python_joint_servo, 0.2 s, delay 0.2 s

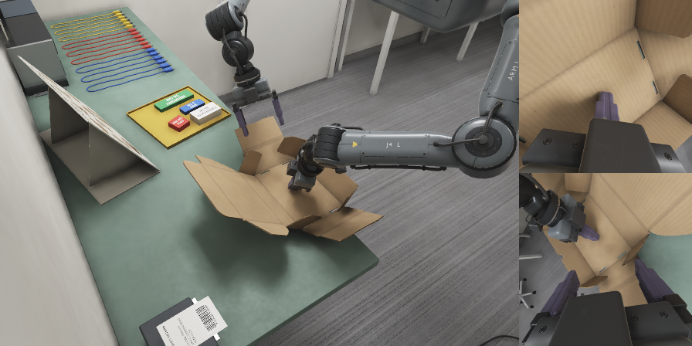R joints 46 43 -63 102 -71 -7 77, 410 -106 982, -9 49 -87, 83 -44 -33, 94. L joints 44 27 -83 87 -51 -22 90, 380 20 838, -1 -38 -92, -64 -71 30, 0. Torso joints 572. Base. Camera 891 580 1622, -41 -59 -70, -84 54 3
right.servo_j([0.809, 0.745, -1.105, 1.772, -1.248, -0.129, 1.341])
right.gripper.move(0.094)
left.servo_j([0.760, 0.477, -1.452, 1.514, -0.882, -0.392, 1.568])
left.gripper.move(0.000)
torso.move(0.572)
base.move(0.000, 0.000, 0.000)

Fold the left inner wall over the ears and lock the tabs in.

right.servo_j([0.895, 0.662, -1.192, 1.656, -1.286, -0.188, 1.067])
left.servo_j([0.751, 0.474, -1.460, 1.501, -0.861, -0.399, 1.555])
